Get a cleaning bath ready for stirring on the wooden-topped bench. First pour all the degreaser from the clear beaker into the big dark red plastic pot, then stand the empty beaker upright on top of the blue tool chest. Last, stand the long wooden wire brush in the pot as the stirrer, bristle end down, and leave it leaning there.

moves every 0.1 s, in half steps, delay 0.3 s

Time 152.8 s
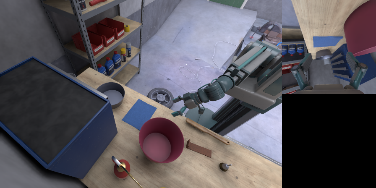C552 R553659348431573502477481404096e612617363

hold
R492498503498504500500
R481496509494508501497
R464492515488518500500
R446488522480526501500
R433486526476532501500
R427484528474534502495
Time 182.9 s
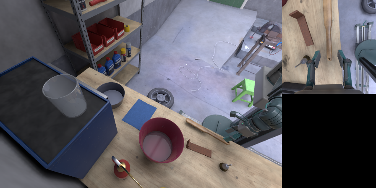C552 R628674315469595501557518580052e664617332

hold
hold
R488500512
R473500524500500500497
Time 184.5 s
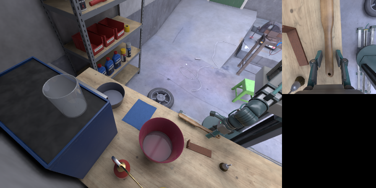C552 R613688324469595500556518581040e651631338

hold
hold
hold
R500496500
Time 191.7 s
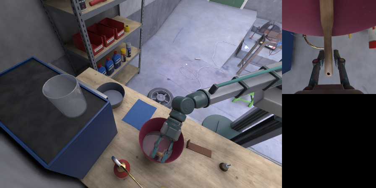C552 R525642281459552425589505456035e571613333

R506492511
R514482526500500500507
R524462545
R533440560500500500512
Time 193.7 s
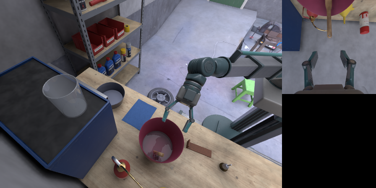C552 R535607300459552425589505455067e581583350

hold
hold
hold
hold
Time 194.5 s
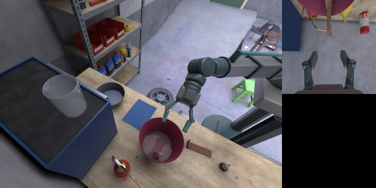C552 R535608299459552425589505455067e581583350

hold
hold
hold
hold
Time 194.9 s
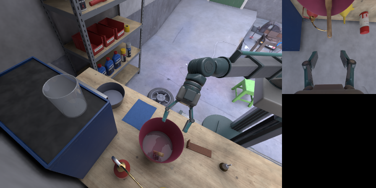C552 R535608299459552425589505455067e581583350

done
